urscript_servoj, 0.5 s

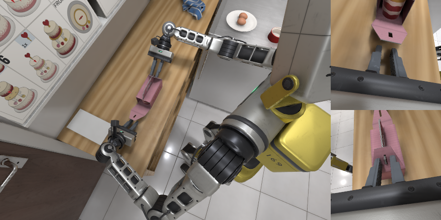R joints 60 4 -45 55 -86 88 -75, 491 77 101, -33 75 -57, 92 40 0, 18. L joints -8 45 14 101 -83 78 -69, 393 302 27, 32 -75 -58, -92 -40 0, 18. Torso joints 427. Base. Camera 120 349 752, 28 -26 -93, -68 -73 0
servoj([1.0408, 0.0638, -0.7915, 0.9588, -1.4967, 1.5348, -1.3159]) # right
rq_move(213) # right
servoj([-0.1440, 0.7865, 0.2418, 1.7688, -1.4437, 1.3644, -1.2046]) # left
rq_move(212) # left
set_torso([0.427])
set_base([0.000, 0.000, 0.0000])

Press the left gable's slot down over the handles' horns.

servoj([1.0403, 0.0636, -0.7918, 0.9585, -1.4970, 1.5343, -1.3167]) # right
servoj([-0.1385, 0.7986, 0.2601, 1.7973, -1.4359, 1.3789, -1.1662]) # left
rq_move(214) # left
set_base([0.000, 0.000, -0.0003])
